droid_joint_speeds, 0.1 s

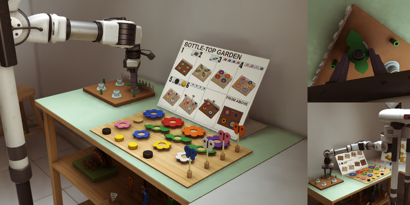R joints 27 81 -98 67 -96 78 -82, 864 71 56, 2 -1 -100, -84 -55 -1, 42. Torso joints 683. Base. Camera -360 -993 601, 73 57 -37, 61 -79 0

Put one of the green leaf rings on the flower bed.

[0.01, -0.02, -0.02, 0.02, -0.02, -0.02, 0.02, 0.69, 0.000, 0.000, 0.000, 0.00]
